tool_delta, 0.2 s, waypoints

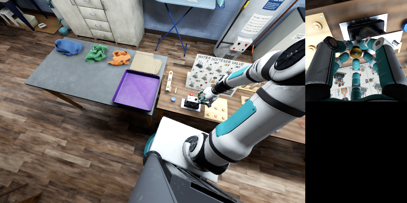R 385 736 332, -10 99 2, -19 -4 98, 33, tips 0 -25 147, 23 -8 146, 14 20 147, -15 20 146, -23 -7 147. Base. Camera 1674, 0 92 40, 100 0 0

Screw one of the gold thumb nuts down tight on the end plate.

R501500500501500451501t500500500i500500500m500500500r500499500l500500500 B500500500
